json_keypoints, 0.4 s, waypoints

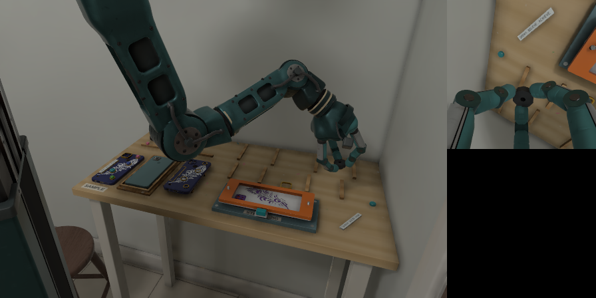R 565 -50 123, 38 -4 -93, -52 82 -24, 22, tips 0 -18 152, 18 10 152, -17 10 152. Base. Camera 28 -495 483, 40 80 -46, 89 -45 0
{"arm": {"points": [519.8, -45.3, 233.8, 575.9, -67.1, 127.9, 554.3, -32.8, 117.7], "thumb": [0.0, -17.6, 152.3], "index": [18.0, 10.4, 152.1], "middle": [-16.6, 9.6, 152.2]}, "base": [0.0, 0.0, 0.000]}

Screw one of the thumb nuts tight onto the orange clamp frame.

{"arm": {"points": [459.0, -68.0, 205.9, 496.5, -67.7, 91.1, 474.8, -52.5, 87.2], "thumb": [0.0, -7.7, 147.8], "index": [5.7, 3.3, 146.0], "middle": [-3.5, 2.1, 145.8]}, "base": [0.3, 0.0, 0.000]}
